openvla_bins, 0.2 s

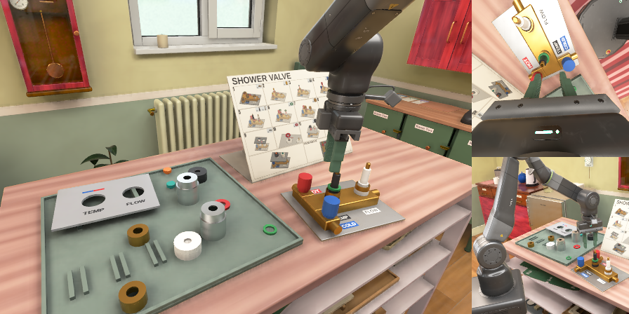R 208 9 616, -3 89 45, -4 45 -89, 38. Base. Camera 418, 3 -89 -45

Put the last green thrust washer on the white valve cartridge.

96 140 114 128 125 127 96 128 128 128
